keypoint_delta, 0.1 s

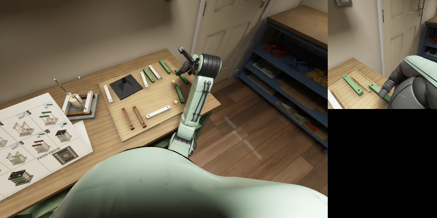R 86 479 554, -52 80 31, 57 5 82, 12, tips 19 34 148, 21 79 150, 8 52 89, -14 48 79. Base. Camera 628, 0 83 55, 100 0 0

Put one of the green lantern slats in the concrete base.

R497510474510505514524505514t500500500i500500500m500500500r500500500 B500500500
